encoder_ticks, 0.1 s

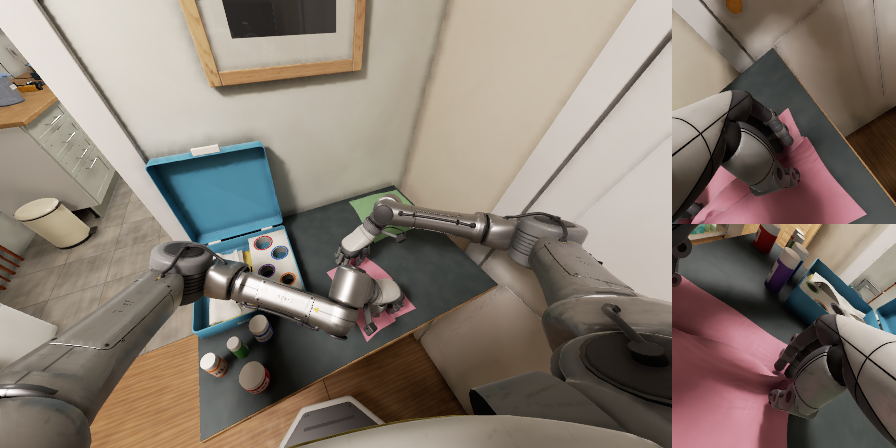R joints 45 53 -59 106 95 -60 -54, 539 -161 26, 0 1 -100, -22 98 1, 26, tips 15 30 134, 25 72 135, 6 72 135, -11 72 131. L joints 63 14 -98 111 26 -52 51, 370 -208 25, 0 -1 -100, -21 98 -1, 30, tips 15 -28 134, 25 -74 135, 7 -74 135, -12 -74 131. Torso joints 813. Base. Head -12 46. Camera 135 -19 662, 68 -14 -72, -20 -98 0
2562,2647,1372,3252,3124,1370,1432,26,15,30,134,25,72,135,6,72,135,-11,72,131,2769,2203,936,3315,2347,1462,2632,30,15,-28,134,25,-74,135,7,-74,135,-12,-74,131,813,0,0,2048,1916,2569

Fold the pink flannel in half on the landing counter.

2564,2649,1373,3254,3126,1368,1435,30,15,27,134,25,75,135,6,75,135,-11,75,131,2770,2204,937,3319,2348,1459,2633,33,15,-26,134,25,-76,135,7,-76,135,-12,-77,131,813,0,0,2048,1916,2569
